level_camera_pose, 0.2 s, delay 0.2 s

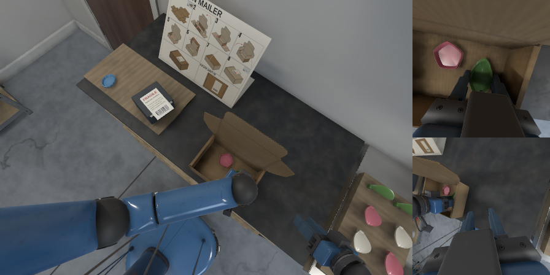R 316 578 -61, -15 81 57, 93 31 -18, 34. L 150 704 73, 15 97 21, 81 1 -59, 51. Base. Camera 726, 5 95 32, 100 -5 0
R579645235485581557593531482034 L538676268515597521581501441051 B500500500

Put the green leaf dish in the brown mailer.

L538676268515597521581500441066
